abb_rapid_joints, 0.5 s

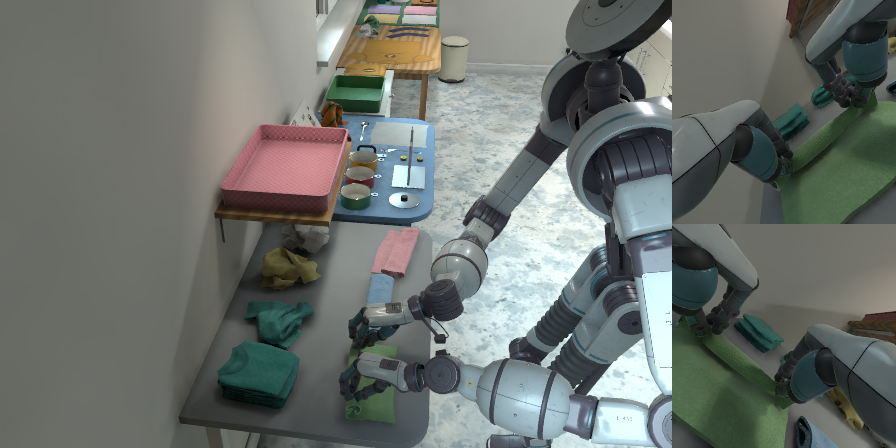R joints 38 9 -73 99 -39 -73 69, 571 208 795, 51 -1 -86, 85 18 50, 0, tips 21 46 154, 31 64 155, 6 63 155. L joints -6 45 -7 113 -3 -21 39, 567 369 791, 50 1 -86, -85 18 -50, 0, tips 21 -43 154, 29 -62 155, 6 -63 154. Torso joints 535. Base. Camera 456 1285 1892, 13 -82 -56, -99 -15 -1
T_ROB_R: MoveAbsJ [37.6,9.2,-73.1,98.7,-38.6,-72.6,69.0], vmax, fine, tool0;
T_ROB_R: g_MoveTo 0.0;
T_ROB_R: Set_thumb [21.2,45.6,154.4];
T_ROB_R: Set_index [30.7,63.6,155.2];
T_ROB_R: Set_middle [5.9,62.7,155.5];
T_ROB_L: MoveAbsJ [-5.8,44.7,-7.3,113.0,-3.1,-21.2,39.2], vmax, fine, tool0;
T_ROB_L: g_MoveTo 0.0;
T_ROB_L: Set_thumb [21.0,-42.5,154.1];
T_ROB_L: Set_index [29.4,-62.3,154.6];
T_ROB_L: Set_middle [5.8,-62.9,154.1];
Set_torso [535.1];
Set_base [0.0,0.0,0.0];

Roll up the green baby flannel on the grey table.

T_ROB_R: MoveAbsJ [36.6,9.6,-74.4,98.4,-43.8,-72.1,71.7], vmax, fine, tool0;
T_ROB_R: Set_thumb [22.2,59.4,150.5];
T_ROB_R: Set_index [29.7,54.4,152.5];
T_ROB_R: Set_middle [5.7,59.6,153.8];
T_ROB_L: MoveAbsJ [-8.3,40.9,-4.3,112.8,-7.0,-17.0,38.5], vmax, fine, tool0;
T_ROB_L: Set_thumb [22.6,-56.1,150.2];
T_ROB_L: Set_index [29.3,-57.8,152.6];
T_ROB_L: Set_middle [6.0,-61.3,153.1];
